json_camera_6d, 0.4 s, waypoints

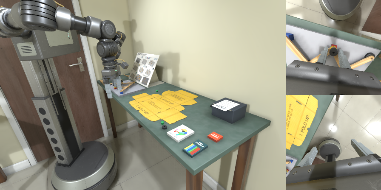R -142 -20 768, 10 92 38, -24 39 -89, 110. L -252 -91 1346, 10 92 38, -52 -28 81, 33. Base. Camera 1261, -10 -92 -38
{"right": {"position": [-0.142, -0.020, 0.768], "rotation": [0.965, 0.007, -0.261, -0.243, 0.394, -0.886], "gripper": 0.110}, "left": {"position": [-0.252, -0.091, 1.346], "rotation": [-0.850, 0.280, -0.446, -0.517, -0.282, 0.808], "gripper": 0.033}, "base": [0.000, 0.000, 0.000]}

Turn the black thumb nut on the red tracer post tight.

{"right": {"position": [-0.142, -0.020, 0.767], "rotation": [0.965, 0.008, -0.261, -0.243, 0.394, -0.886], "gripper": 0.110}, "left": {"position": [-0.251, -0.091, 1.347], "rotation": [-0.177, 0.397, -0.901, -0.979, 0.019, 0.201], "gripper": 0.033}, "base": [0.000, 0.000, -0.001]}
